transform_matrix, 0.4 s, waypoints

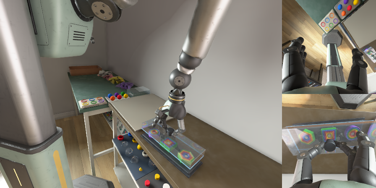R 96 -495 94, 2 1 -100, 60 80 2, 19, tips 0 -18 144, 23 78 145, 0 19 145, -23 80 145. L 394 115 441, 0 0 -100, 0 -100 0, 126, tips 0 76 145, 23 -74 147, 0 -74 147, -23 -74 147. Camera -372 -467 435, 91 21 -36, 24 -97 4
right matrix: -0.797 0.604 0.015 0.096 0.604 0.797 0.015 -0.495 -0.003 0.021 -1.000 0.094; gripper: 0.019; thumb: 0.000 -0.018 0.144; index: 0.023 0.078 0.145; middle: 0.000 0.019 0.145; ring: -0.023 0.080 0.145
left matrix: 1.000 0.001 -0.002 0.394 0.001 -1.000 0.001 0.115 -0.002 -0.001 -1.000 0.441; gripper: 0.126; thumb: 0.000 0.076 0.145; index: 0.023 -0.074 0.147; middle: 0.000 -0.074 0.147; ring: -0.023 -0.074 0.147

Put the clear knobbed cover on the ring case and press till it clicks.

right matrix: -0.804 0.594 -0.001 0.097 0.594 0.804 -0.003 -0.495 -0.001 -0.003 -1.000 0.072; gripper: 0.005; thumb: 0.000 0.000 0.136; middle: 0.000 -0.009 0.132
left matrix: 1.000 0.000 -0.003 0.395 0.000 -1.000 0.001 0.115 -0.003 -0.001 -1.000 0.441
